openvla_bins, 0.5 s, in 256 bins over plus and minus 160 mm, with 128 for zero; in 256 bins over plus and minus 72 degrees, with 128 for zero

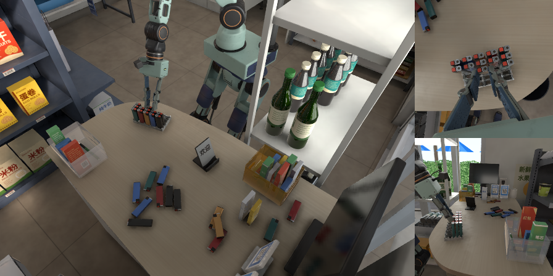R -229 -139 1123, -16 90 42, -93 -28 25, 22. Base. Camera 866, 0 -63 -77

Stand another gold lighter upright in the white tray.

128 129 128 128 128 128 69 128 128 128
